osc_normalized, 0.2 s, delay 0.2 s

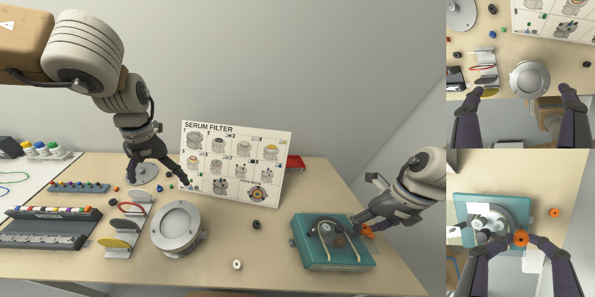R 307 -378 126, 0 0 -100, 3 -100 0, 21, tips 0 -18 146, 0 19 146. L 362 190 230, 0 0 -100, 0 -100 0, 126, tips 0 75 146, 0 -74 147. Base. Camera 109 2 553, 78 4 -63, 4 -100 0

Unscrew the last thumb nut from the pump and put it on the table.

[0.000, 0.000, 0.000, 0.001, 0.000, 0.176, 0.88, 0.000, -0.134, 0.066, 0.000, 0.180, 0.102, 0.000, 0.000, 0.000, 0.000, 0.000, 0.000, -1.00, 0.000, 0.000, 0.000, 0.000, 0.000, 0.000, 0.000, 0.000, 0.000]
